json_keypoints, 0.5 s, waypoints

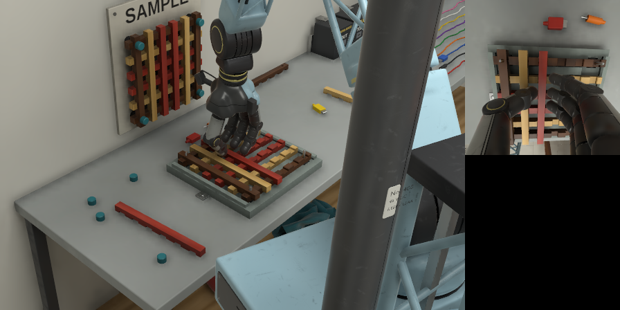R 671 -53 903, 11 -2 -99, 33 -94 6, 17, tips 0 -21 175, 30 20 179, 0 19 178, -30 19 177. Camera -377 513 1676, 73 -40 -56, -47 -88 2
{"arm": {"points": [658.5, -49.8, 1022.0, 665.3, -35.2, 901.7, 677.6, -69.8, 903.8], "thumb": [0.0, -21.0, 175.1], "index": [30.3, 20.0, 178.6], "middle": [0.0, 19.2, 178.3], "ring": [-30.3, 19.4, 177.3]}}

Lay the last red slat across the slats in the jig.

{"arm": {"points": [657.7, -47.1, 1040.0, 664.0, -31.1, 919.6, 677.3, -68.5, 921.9], "thumb": [0.0, -22.5, 176.1], "index": [30.3, 20.3, 178.6], "middle": [0.0, 19.2, 178.2], "ring": [-30.3, 20.4, 178.2]}}
